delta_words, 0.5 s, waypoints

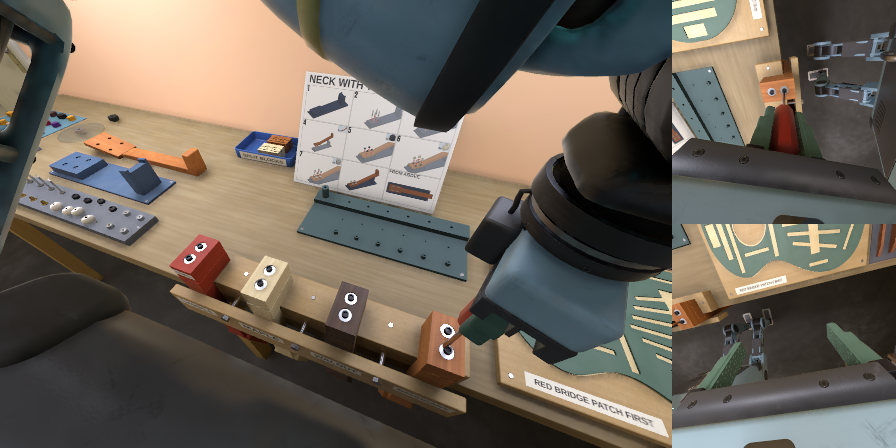R 404 144 -38, 0 100 0, 94 0 -34, 110. L 137 225 88, -1 100 0, -67 0 -75, 26. Base. Head 20 48. Camera 447, 0 74 67, 100 0 0

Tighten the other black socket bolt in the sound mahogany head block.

R right 0 L right 3 down 4 cw 29 close 26 B500500500 E500500
